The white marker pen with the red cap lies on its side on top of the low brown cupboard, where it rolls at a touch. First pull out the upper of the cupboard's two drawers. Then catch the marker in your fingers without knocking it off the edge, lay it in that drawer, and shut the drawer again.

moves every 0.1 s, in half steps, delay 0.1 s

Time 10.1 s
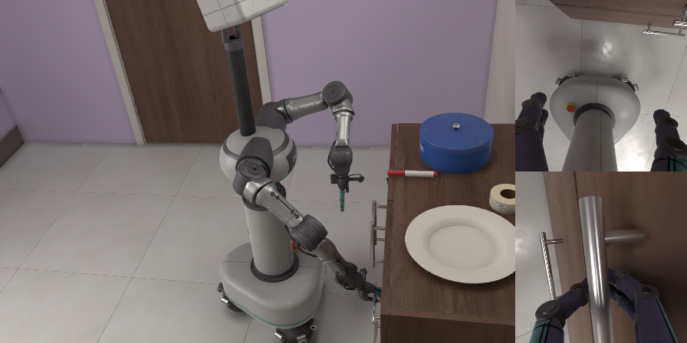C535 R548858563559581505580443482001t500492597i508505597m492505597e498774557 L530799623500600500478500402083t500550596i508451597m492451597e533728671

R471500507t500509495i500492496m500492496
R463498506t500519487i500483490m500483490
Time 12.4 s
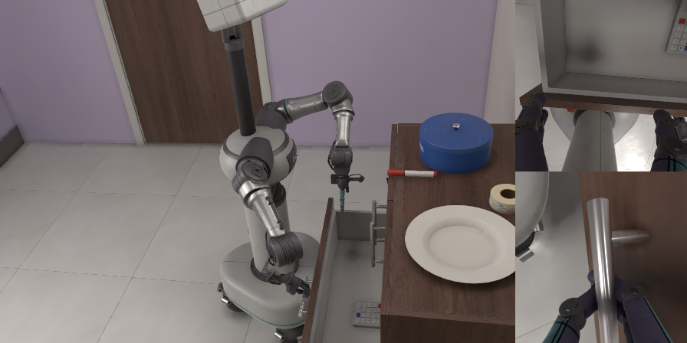C535 R492858576559581505580443482000t500511589i508496595m492494594e480777546 L530799623500600500478500402083t500550596i508451597m492451597e533728671

R503500497t500499499i500499498
R506500498i500499498m500500499
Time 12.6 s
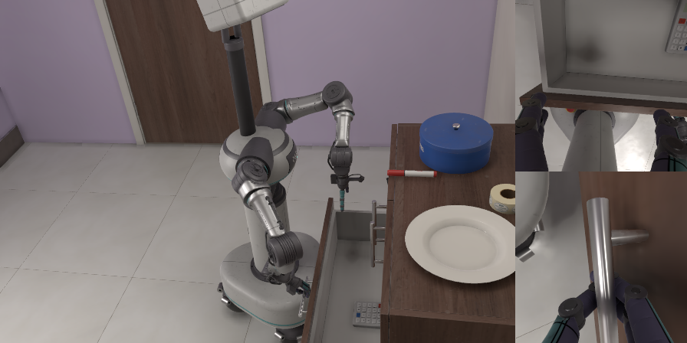C535 R492858576559581505580443482000t500510589i508497596m492495594e479777546 L530799623500600500478500402083t500550596i508451597m492451597e533728671

R509500498499500499500t500495502i500503500m500504501
R510500499t500488505i500509502m500510503
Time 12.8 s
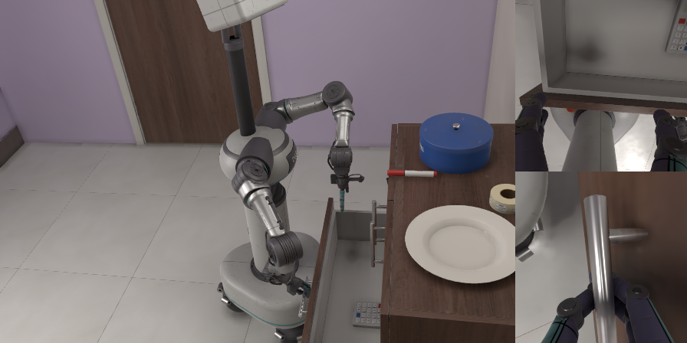C535 R493858575559581505580443482000t500510588i508496594m492494593e480777546 L530799623500600500478500402083t500550596i508451597m492451597e533728671

R507496499t500478507i500513502m500514503e496496496
R487476498t500477507i500517502m500518502
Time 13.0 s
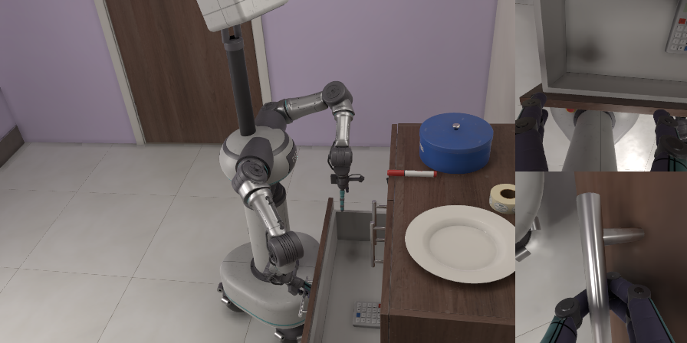C535 R494858575559580505580442483000t500507589i508498594m492496594e480776545 L530799623500600500478500402083t500550596i508451597m492451597e533729671

R468454497500498503500t500478506i500519502m500519502
R461436492502494509500t500478505i500521503m500521503
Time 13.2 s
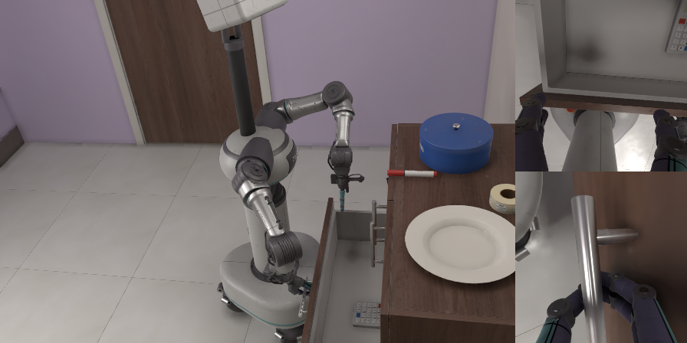C535 R493856575559580505580442483000t500500591i508501594m492500593e479775544 L530799623500600500478500402083t500550596i508451597m492451597e533729671

R460426490506488516500t500487499i500514501m500515501
R475438493510484520500t500493498i500507501m500508501
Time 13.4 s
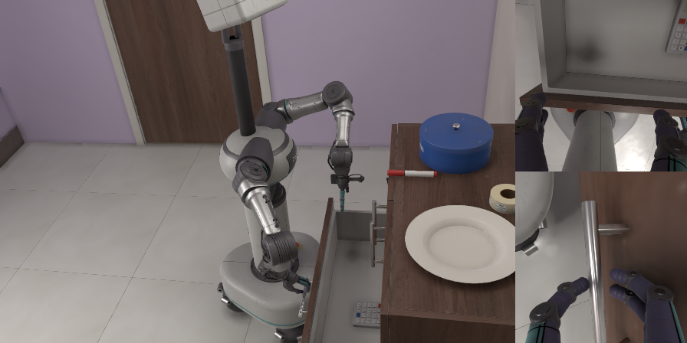C535 R488849574557582507582445484020t500483597i508515596m492514596e475769540 L530799623500600500478500402083t500550596i508451597m492451597e533729671

R490456495511480525500t500497499
R496462493514478528500i500501500
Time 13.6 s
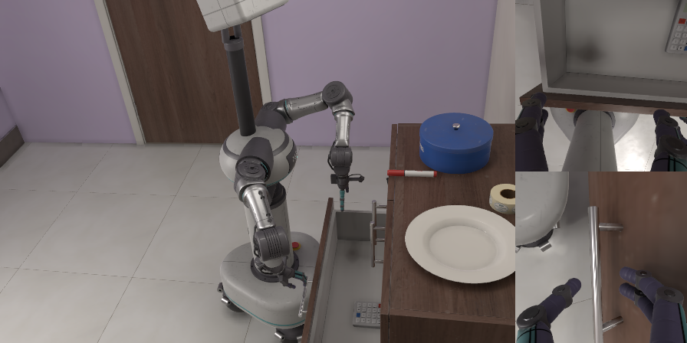C535 R485842573549586513587452487033t500477596i508521597m492521596e471760536 L530799623500600500478500402083t500550596i508451597m492451597e533729671

R499460493514476528500t500501501
R505454490510476526500
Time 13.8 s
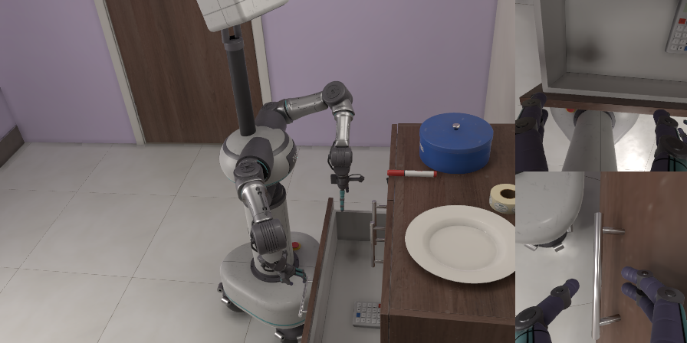C535 R484837573536590523593465494034t500476596i508522597m492522597e472748535 L530799623500600500478500402083t500550596i508451597m492451597e533729671

R512448487507474526500
R522436483504470523500
